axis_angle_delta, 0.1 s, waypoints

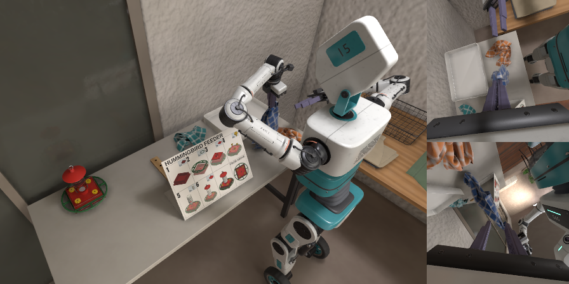R 355 -183 261, 15 99 -5, -77 15 62, 40. L 394 17 342, 11 -27 -96, -99 10 -14, 3. Base. Camera -254 923 1120, 56 -46 -69, -64 -77 0

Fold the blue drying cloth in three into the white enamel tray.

right position: 0.0 0.0 -1.0; rotation: -0.16 -0.98 -0.11 9.2
left position: 0.4 -0.5 2.3; rotation: -0.81 -0.40 0.43 0.8; gripper: 0.0
base: 0.0 -0.1 0.0
